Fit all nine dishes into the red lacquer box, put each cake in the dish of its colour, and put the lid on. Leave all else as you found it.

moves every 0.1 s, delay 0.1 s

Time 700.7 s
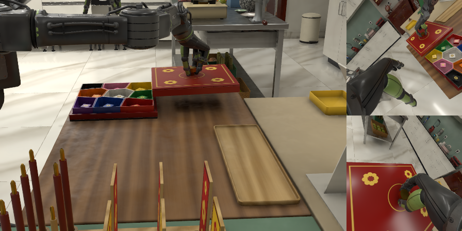C522 R511597592500600501567499574018t515529624i525562626m507560625r490542557l478541551e480546497 L433557648500600500400500503096t515512623i521394624m504394625r487393622l472396602e347551653

R455497494
R455498494e501496495
R455498494e500497499
R455498494e500498501 Le500499500
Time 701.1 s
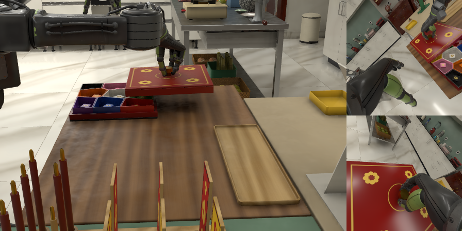C522 R491597590500600501567499574017t516529624i525563626m507560625r490542556l478541551e480545494 L433557648500600500400500503096t515512623i521394624m504394625r487393622l472396602e347550653

R455498494500499500500e500497503
R455499493
R455496494
R455499494
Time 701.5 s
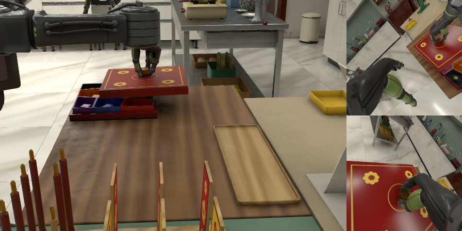C522 R472597588500600501566499575017t516529624i525563626m507560625r490542556l478541551e480544496 L433557648500600500400500503096t515512623i521394624m504394625r487393622l472396602e348551653

R456502495
R462505495
R471508496
R484506497
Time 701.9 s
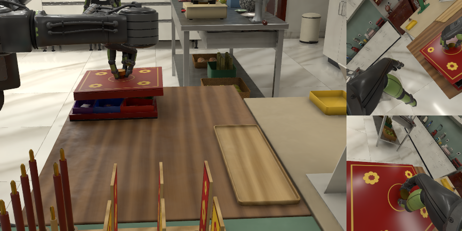C522 R454599586500600501566499575017t516529624i525563626m507560625r490542556l478541551e479547502 L433557648500600500400500503096t515512623i521394624m504394625r487393622l472396602e348551653

hold
R500498498500499500500
hold
hold
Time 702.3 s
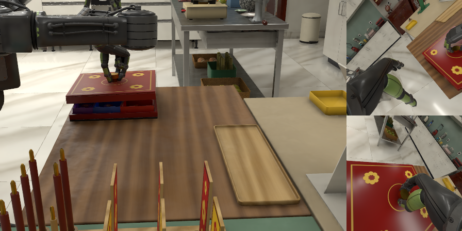C522 R452601585500600501566499575017t516529624i525563626m507560625r490542556l478541551e479547503 L433557648500600500400500503096t515512623i521394624m504394625r487393622l472396602e348551653

R500501500502499502500
R500505501503498504500
R501507500
R500506499501499501500
